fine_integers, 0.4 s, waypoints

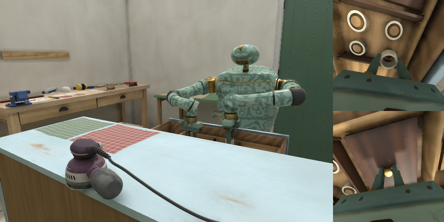R 562 -169 30, -1 0 -100, 1 -100 0, 23. L 517 37 63, 0 1 -100, -100 1 0, 42. Base. Camera 1622 386 486, -81 -55 -22, -56 83 -2
56171,-16863,3035,-31384,-154,201,2292,51676,3667,6256,-22050,22250,182,4237,0,0,0

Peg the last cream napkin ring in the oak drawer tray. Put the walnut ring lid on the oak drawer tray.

56166,-16859,3040,-31391,-149,199,86,51858,3645,3733,-22047,22248,189,3262,6,19,-2
